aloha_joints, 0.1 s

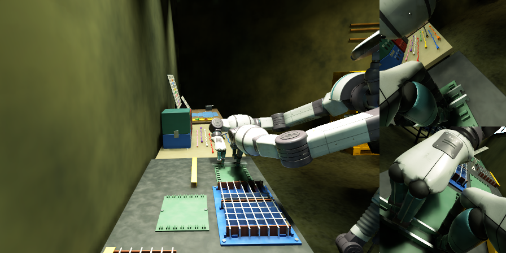R joints 71 50 -44 75 103 -83 -78, 733 -358 19, 0 7 -100, 0 100 7, 0, tips 21 46 154, 25 68 156, 9 54 93. L joints 95 2 -90 77 85 -47 -19, 634 -358 21, 0 -7 -100, 0 100 -7, 0, tips 21 -48 154, 25 -68 156, 8 -54 93. Torso joints 479. Base. Camera 869 1078 558, 3 -98 -20, -100 -3 -4
[1.659, 0.031, -1.565, 1.349, 1.483, -0.813, -0.340, 0.00, 0.021, -0.048, 0.154, 0.025, -0.068, 0.156, 0.008, -0.054, 0.093, 1.231, 0.877, -0.768, 1.317, 1.790, -1.454, -1.353, 0.00, 0.021, 0.046, 0.154, 0.025, 0.068, 0.156, 0.009, 0.054, 0.093, 0.479, 0.000, 0.000, 0.000]

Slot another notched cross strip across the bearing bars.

[1.659, 0.032, -1.565, 1.350, 1.482, -0.813, -0.339, 0.00, 0.026, -0.082, 0.137, 0.031, -0.036, 0.138, 0.009, -0.053, 0.089, 1.232, 0.878, -0.768, 1.319, 1.789, -1.454, -1.351, 0.00, 0.025, 0.081, 0.138, 0.031, 0.037, 0.139, 0.009, 0.053, 0.089, 0.479, 0.000, 0.000, 0.000]
